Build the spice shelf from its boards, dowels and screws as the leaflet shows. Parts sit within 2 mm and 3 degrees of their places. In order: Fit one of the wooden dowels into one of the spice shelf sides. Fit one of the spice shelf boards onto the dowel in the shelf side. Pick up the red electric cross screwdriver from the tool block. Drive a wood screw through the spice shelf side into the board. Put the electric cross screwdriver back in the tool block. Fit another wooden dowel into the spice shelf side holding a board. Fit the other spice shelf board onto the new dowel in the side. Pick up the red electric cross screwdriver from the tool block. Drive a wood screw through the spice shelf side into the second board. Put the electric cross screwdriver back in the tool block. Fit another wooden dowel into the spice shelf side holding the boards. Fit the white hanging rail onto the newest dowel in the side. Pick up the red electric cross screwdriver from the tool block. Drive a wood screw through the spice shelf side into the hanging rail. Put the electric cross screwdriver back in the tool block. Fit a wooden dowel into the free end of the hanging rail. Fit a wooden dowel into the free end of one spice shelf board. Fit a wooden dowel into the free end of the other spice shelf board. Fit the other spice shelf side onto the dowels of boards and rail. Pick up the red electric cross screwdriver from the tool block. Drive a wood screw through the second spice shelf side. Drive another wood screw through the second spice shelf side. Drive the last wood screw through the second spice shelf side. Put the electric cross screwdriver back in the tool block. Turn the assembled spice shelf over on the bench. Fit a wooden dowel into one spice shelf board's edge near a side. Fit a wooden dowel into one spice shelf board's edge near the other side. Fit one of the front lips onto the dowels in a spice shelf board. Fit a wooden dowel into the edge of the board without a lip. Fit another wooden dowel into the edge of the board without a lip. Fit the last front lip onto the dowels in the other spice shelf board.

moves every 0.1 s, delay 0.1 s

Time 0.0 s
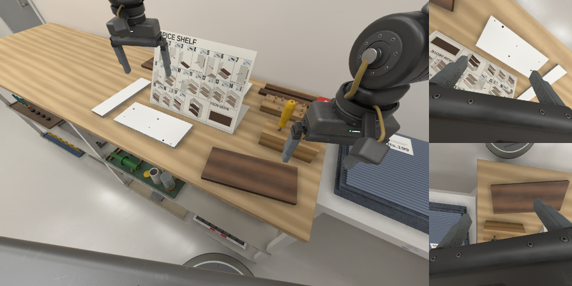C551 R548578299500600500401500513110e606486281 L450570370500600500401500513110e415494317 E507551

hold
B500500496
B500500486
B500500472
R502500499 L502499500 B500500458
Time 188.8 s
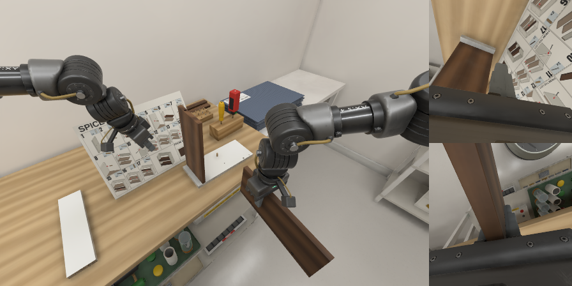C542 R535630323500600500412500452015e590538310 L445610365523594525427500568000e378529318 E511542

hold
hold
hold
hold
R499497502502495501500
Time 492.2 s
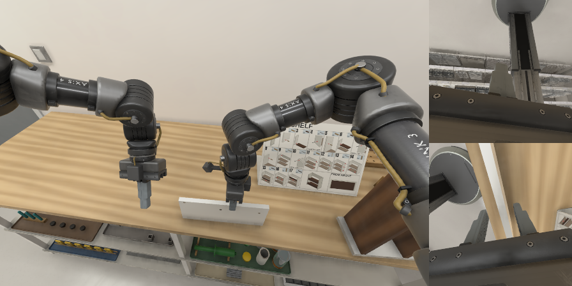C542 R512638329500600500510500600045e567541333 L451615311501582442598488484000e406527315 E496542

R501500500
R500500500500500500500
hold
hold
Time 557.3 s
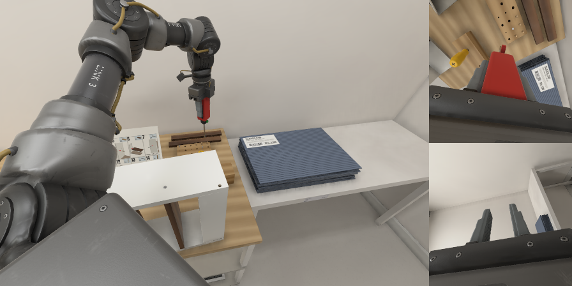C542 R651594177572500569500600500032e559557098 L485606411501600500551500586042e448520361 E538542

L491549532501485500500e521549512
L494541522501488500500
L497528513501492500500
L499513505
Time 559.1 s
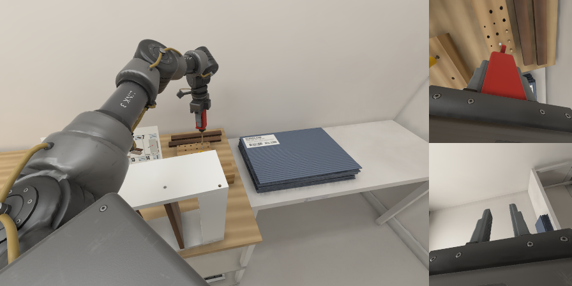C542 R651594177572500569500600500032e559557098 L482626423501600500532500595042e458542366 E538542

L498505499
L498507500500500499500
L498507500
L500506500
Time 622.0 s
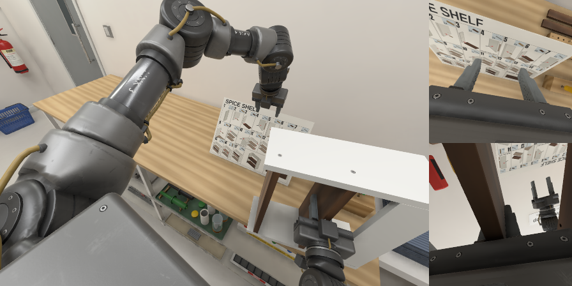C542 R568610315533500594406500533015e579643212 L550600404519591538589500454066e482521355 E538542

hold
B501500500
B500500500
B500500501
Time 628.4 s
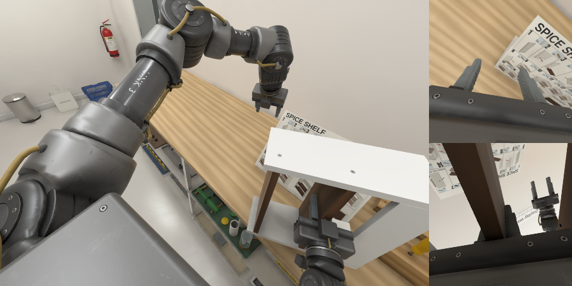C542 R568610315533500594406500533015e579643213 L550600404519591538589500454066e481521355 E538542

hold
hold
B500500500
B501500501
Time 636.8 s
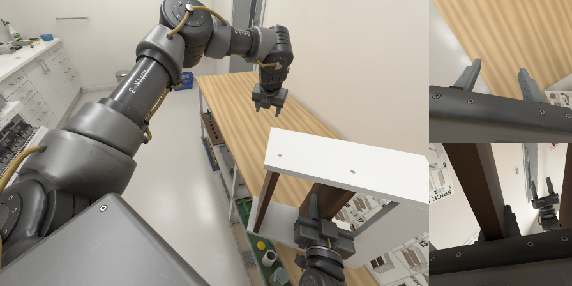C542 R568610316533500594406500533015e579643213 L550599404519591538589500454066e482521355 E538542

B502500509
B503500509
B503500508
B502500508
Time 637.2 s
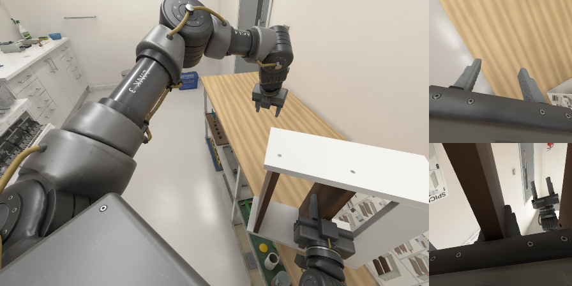C542 R568610316533500594406501533015e580643213 L550599404519591538589500454066e482521355 E538542

B502500508
B502500508
B502500508
B502500507
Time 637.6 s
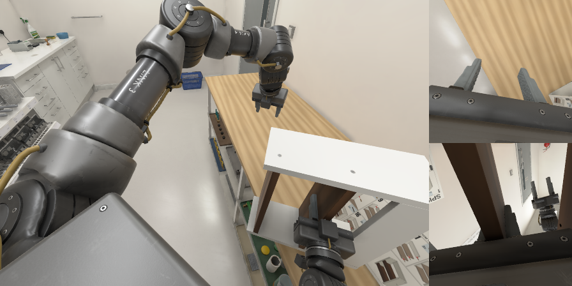C542 R568610316533500594406500533015e579643213 L550600404519591538589500454066e482521355 E538542

B502500507
B502500506
B502500506
B501500505
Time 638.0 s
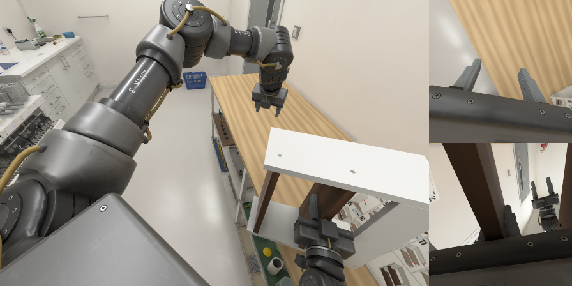C542 R568610315533500594406500533015e579643213 L550600404519591538589500454066e481521355 E538542

B501500504
B501500503
B501500503
B501500502
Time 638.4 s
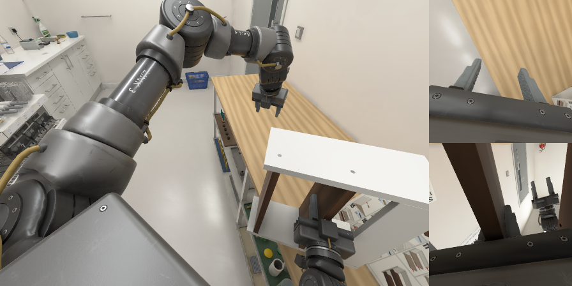C542 R568610316533500594406501533015e580643213 L550600404519591538589500454066e481521355 E538542

B500500502
hold
hold
hold
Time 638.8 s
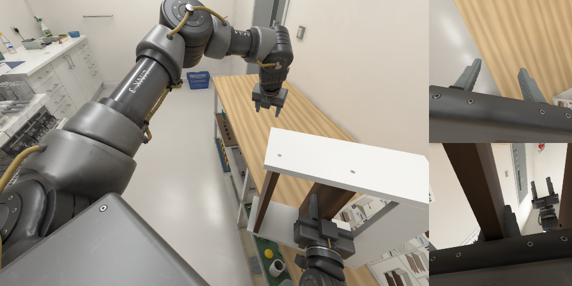C542 R568610316533500594406501533015e580643213 L550600404519591538589500454066e481521355 E538542

hold
hold
E494500
E474500
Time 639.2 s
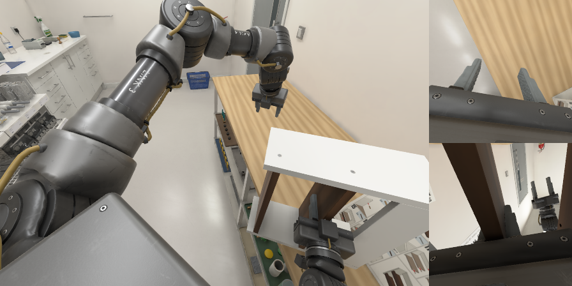C542 R568610316533500594406500533015e579643213 L550600404519591538589500454066e481521355 E538542

E444500
E411500
E382500
E361500
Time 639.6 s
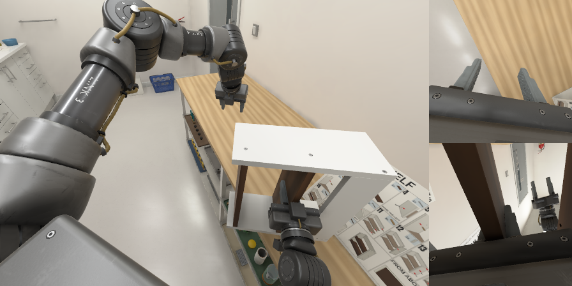C542 R536610333501500600400501501015e580643240 L491600412506591542599500484066e442521343 E519542

E349500
E347500
E356500
E376500
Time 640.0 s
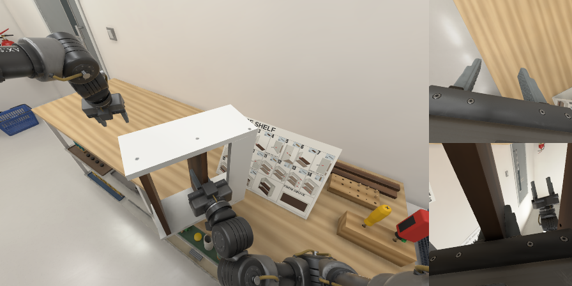C542 R473610338447500585415501447015e561643283 L393600379483591538591500540066e389521294 E486542

E404500
E439500
hold
hold
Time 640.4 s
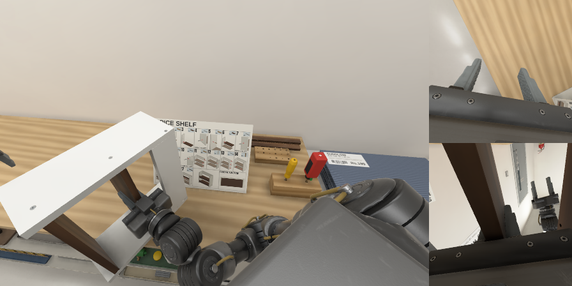C542 R433610320418500557443500418015e535643304 L343600326469591529568500573066e372521247 E463542

hold
hold
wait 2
R501498499500500500500 L501491499
R500499499502500499500 L501483499
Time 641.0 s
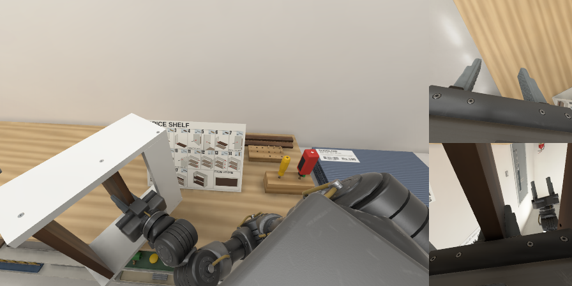C542 R431610318417500555445501417015e533643304 L340599322468591528567500575066e372521244 E462542

R498500501507499496500 L502472499
R496498503511498493500 L502467498
R491497507515497490500 L502469499
R485496511518496489500 L501477499
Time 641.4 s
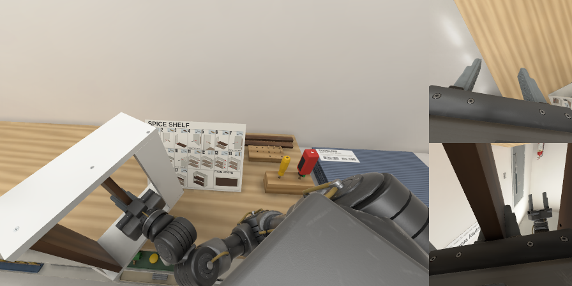C542 R428611320415501553448520417015e533642309 L340587322468591528567500575066e374515243 E462542

R479495516520494489500 L501488499
R474495519520493490500e495473548
R471494523521492490500e494466552
R469495526521492490500e493462550
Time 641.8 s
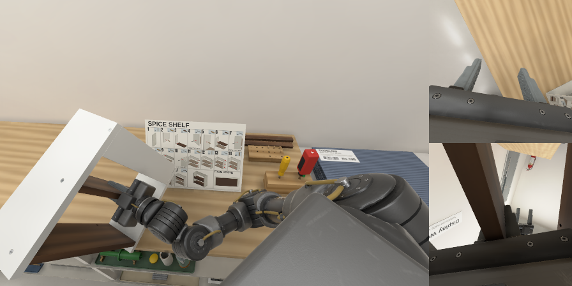C542 R418611327410500544462551423015e531631327 L340585322468591528567500575066e375513243 E462542

R467495528522492491500e492459546
R467494528521491492500e491459540
R467494528522491492500e488461534
R467494529522492492500
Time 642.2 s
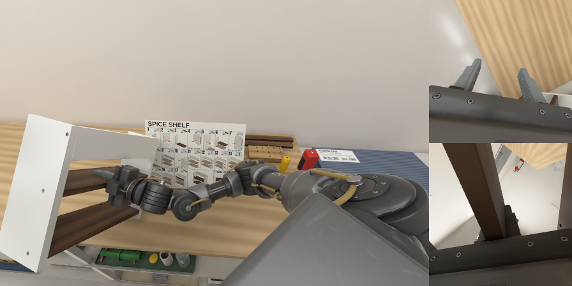C542 R403611338405500531481578440015e528615343 L340585322468591528567500575066e375513243 E462542

R469496527523493494500
R472499525522493494500
R476509522521495495500
R480520519521496496500
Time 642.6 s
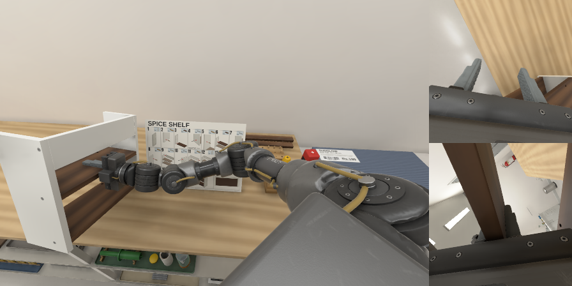C542 R391613348402501519494594468015e521605349 L340585322468591528567500575066e375513243 E462542

R485533514520497496500
R490537511519499497500e483504490
R495534507514501498500
R499526504509501499500
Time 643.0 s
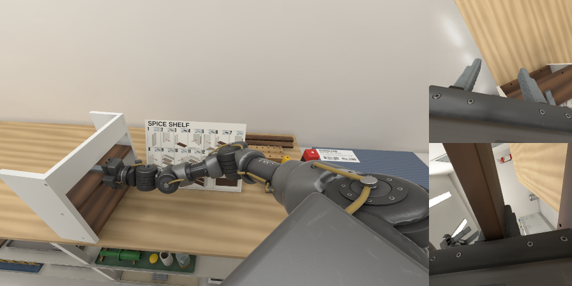C542 R385628352401500514499600493015e515606346 L340585322468591528567500575066e375513242 E462542

R501515502504501499500
R502507501
R501505500
R501506500
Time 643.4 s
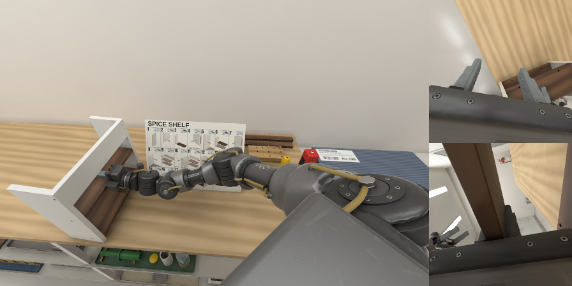C542 R385634353401500514500600500015e511609343 L340584323468591528567500575066e375513243 E462542

R501506500499501498500
hold
hold
L500499500
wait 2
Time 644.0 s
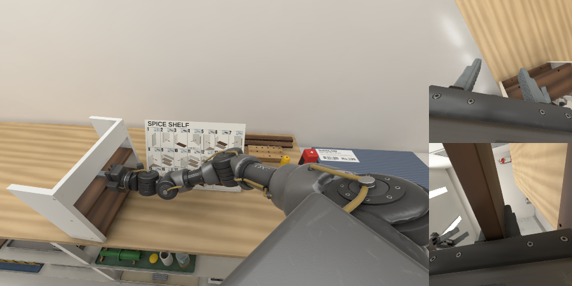C542 R384634353401500514500600500015e511609343 L340584323468591528567500575066e374513243 E462542

hold
L498500501
L498501501
L498501501
hold
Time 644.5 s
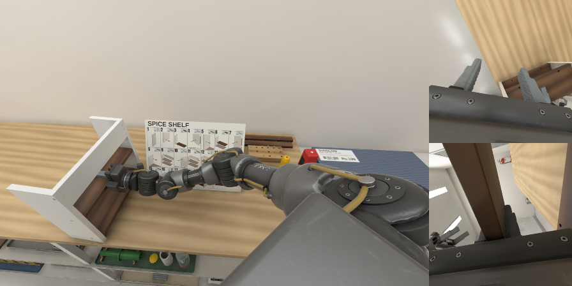C542 R384634353401500514500600500015e511609343 L340584323468591528567500575066e375513244 E462542

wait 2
R502505500
hold
R502507500500501498517
hold
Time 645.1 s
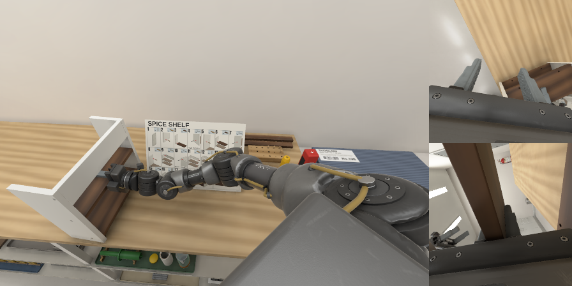C542 R385635353401500515500600500020e511609343 L340584323468591528567500575066e375514244 E462542

hold
R501501500499500499500
hold
R504500499
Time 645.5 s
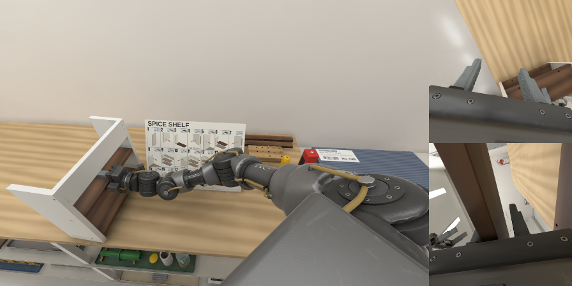C542 R385636353401501515501600499032e511610342 L340584323468591528567500575066e375514244 E462542

R509501498
R519501497
R528500496
R538499495
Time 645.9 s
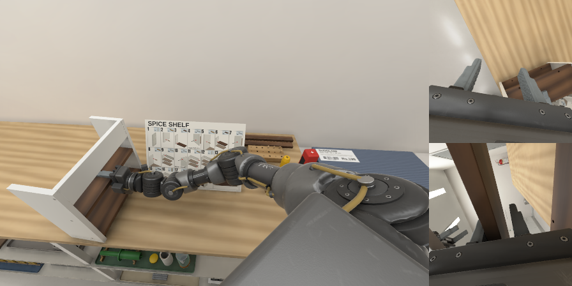C542 R390636352401502515502600499032e515610344 L340584323468591528567500575066e375514244 E462542

R543496494
R542488495501501499500
R536477497502502497500e535483518
R529462499502504495500e529473521
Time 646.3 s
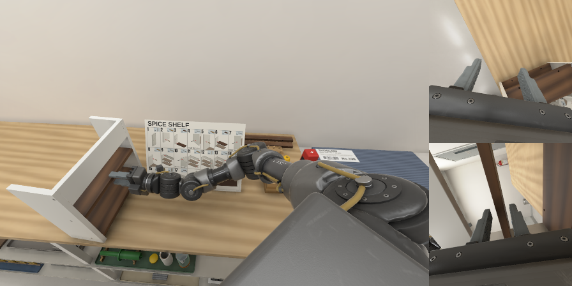C542 R407633350401503516503600500032e531609349 L340584323468591528567500575066e375514243 E462542

R523452501503504494500e523467522
R518448501503504494500e518466520
R515448501502503495500e514465518
R512445501501502496500e510463516
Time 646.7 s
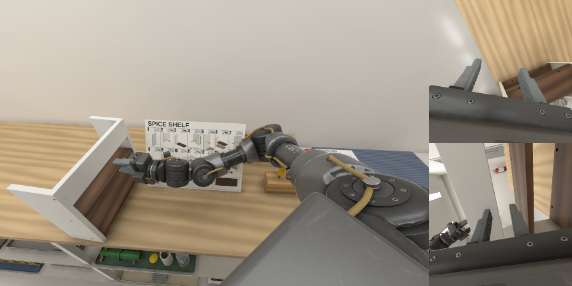C542 R416614350403510522511599503032e541597358 L340584323468591528567500575066e375514244 E462542

R509443500501501498500e507461515
R503440499e502459514
R497441498500499502500e497459512
R489441498498497504500
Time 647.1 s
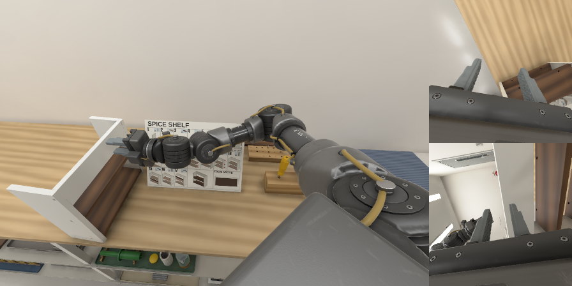C542 R419591350404512524513599504032e544582364 L340584323468591528567500575066e375514244 E462542

R483443498498496505500 L500500500
R479447498497496506500
R478454498497496506500
R482465499498496505500
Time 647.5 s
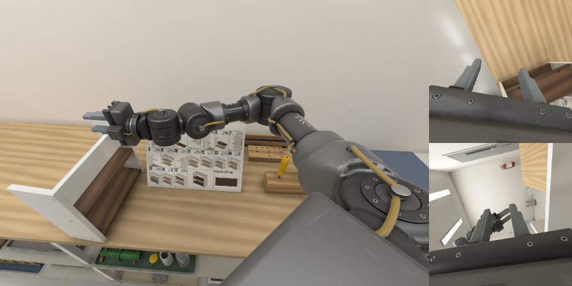C542 R412569349402506519506600501032e539569367 L340585323468591528567500575066e375514244 E462542

R487475499499497504500
R494487500
R498494500
hold
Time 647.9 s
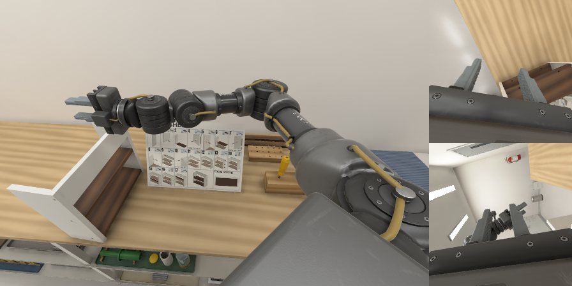C542 R407561349401502515502600500032e535564367 L340585323468591528567500575066e375514244 E462542

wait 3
R500501500
R499501500e501497501
R499501501
hold
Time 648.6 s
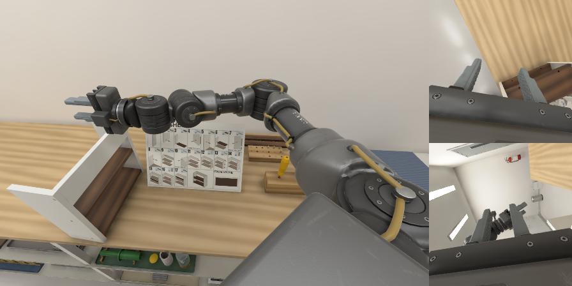C542 R407561349401502515502600500032e534563367 L340584323468591528567500575066e375514244 E462542

hold
hold
B499500504
B497500513
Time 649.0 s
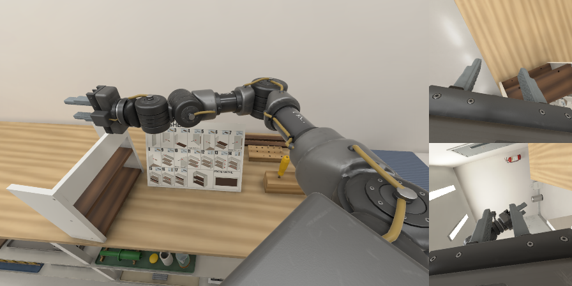C542 R407561349401502515501600500032e534563367 L340584323468591528567500575066e375514243 E462542

R500500499 B494500525
R498500497 L499500497 B491500535
R498499496 L498499495 B488500545
B486499554
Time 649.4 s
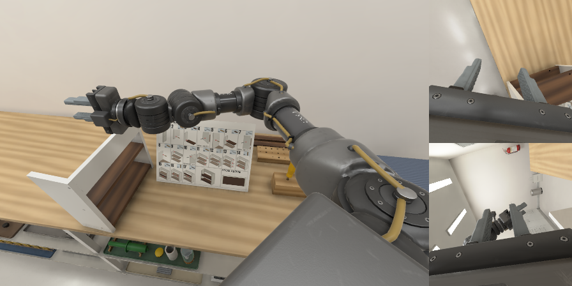C542 R407561349401502515502600499032e534563366 L340585322468591528566501575066e375514243 E462542

R500499497 B484499562
R500499498500499500500 B482499567
L501500499 B480499572
R500499499 B480499576
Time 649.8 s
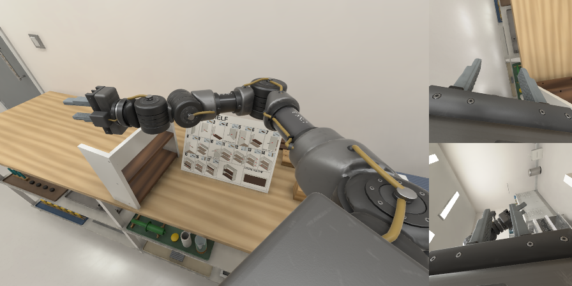C542 R407561349401502514502600499032e538563366 L339584322468591528567500575066e375513247 E462542

L500499498 B479499579
B479498580
B479498579
B480498576
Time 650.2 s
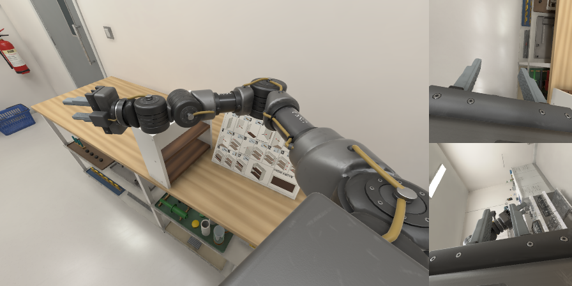C542 R406561349401502514502600500032e538563367 L339584322468591528567500575066e375514248 E462542

B481499571
B482499567
R502500501 B484499560
L501500501 B486499553
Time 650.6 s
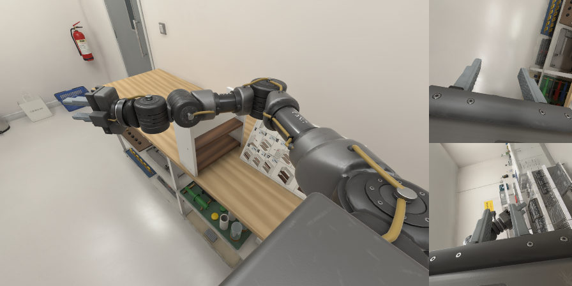C542 R406561349401502514502600500032e534563367 L339584322468591528567500575066e374514243 E462542

R501500501 L501500501 B489499543
R501500502 L501500502 B491499533
L502500503 B494499523
R502500503 B497500512
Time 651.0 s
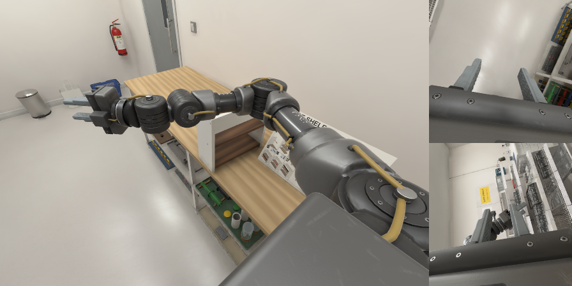C542 R406561349401502514502600500032e536563367 L339584323468591528567500575066e375514245 E462542

R503500503500501500500 L502500503 B501500504
B509500500
R500501501 B519500499
L498502502500500500500 B528500500
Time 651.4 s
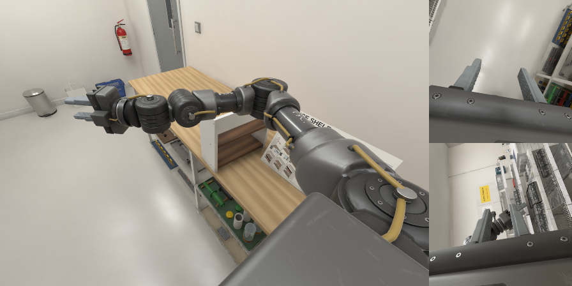C542 R407560350401501515501600500032e534563367 L340584323468590528567500575066e374514244 E462542

B536500501
B544500501
L498501502 B551500501
B557500501
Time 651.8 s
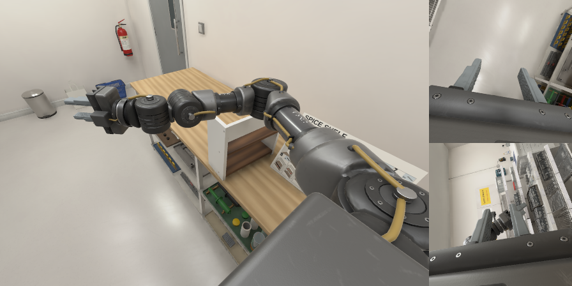C542 R407561349401502515502600500032e536563365 L340584323468590528567500575066e376514241 E462542

B560500500
B563500500
B564500500
B563500500
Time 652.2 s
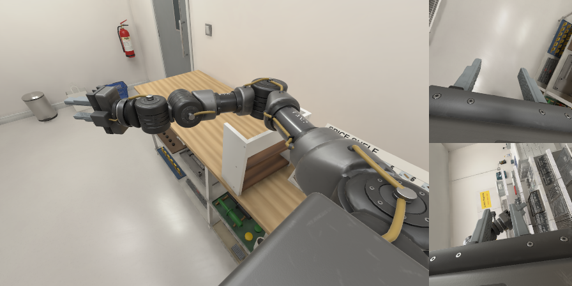C542 R407561349401502515502600500032e534563367 L340584323468590528567500575066e375514243 E462542

B561500500
B558500500
B552500500
B545500499
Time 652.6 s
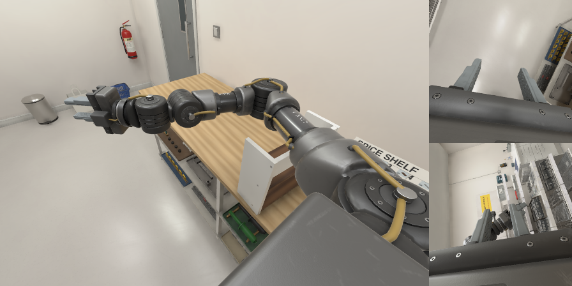C542 R407561349401502515502600500032e537563364 L340585323468590528567500575066e377514241 E462542

B537500499
B529500500
B520500500
B510500500
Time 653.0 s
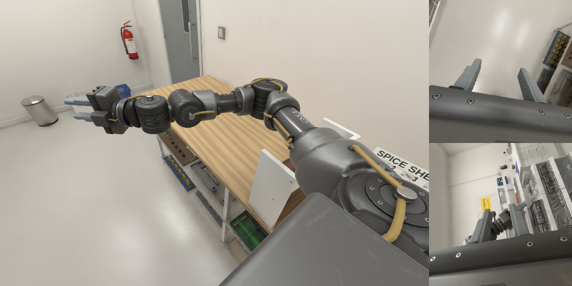C542 R407561349401502515502600499032e536563365 L340585323468591528567500575066e376514242 E462542

B503500498
B500500493
B500500486
B502500478
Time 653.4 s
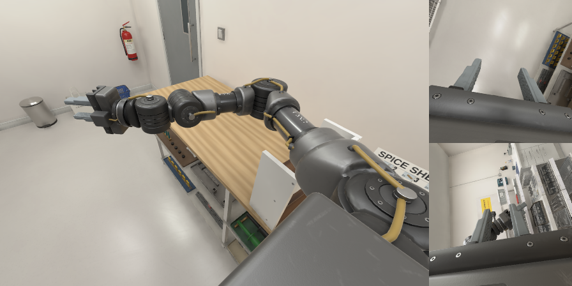C542 R407561349401502515502600500032e534563368 L340584323468590528567500575066e375514244 E462542

R501501503 L501501503 B503500472
B503500466
B504500461
B505500455
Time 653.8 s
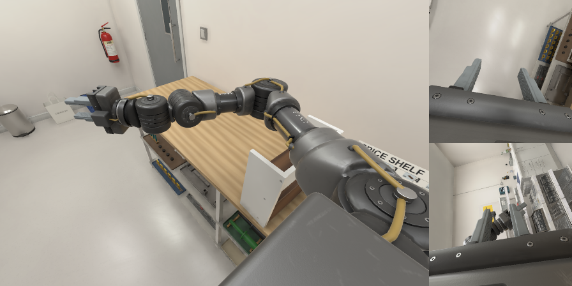C542 R407561349401502515502600500032e533563367 L340585323468590528567500575066e375514241 E462542

L501499500 B505500449
R501500501 B505499444
R501500502 L501500502 B506499440
B507499435
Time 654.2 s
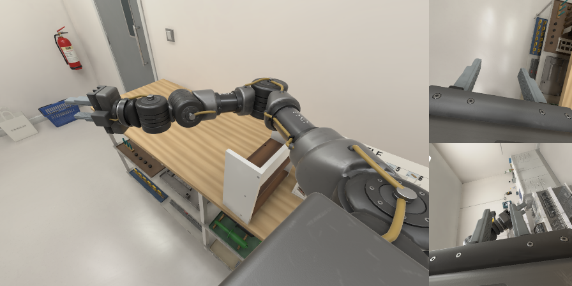C542 R407561350401502515502600500032e532563367 L340584323468590528567500575066e375514241 E462542

B507499431
B507499427
R502499499 B507499424
L502499500 B508499422
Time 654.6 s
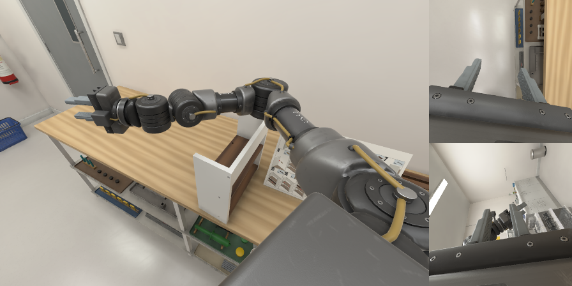C542 R407561350401502515502600500032e535563367 L340584323468590528567500575066e375514244 E462542

B508499419
L501500501500501500500 B508499418
B508499417
B508499415
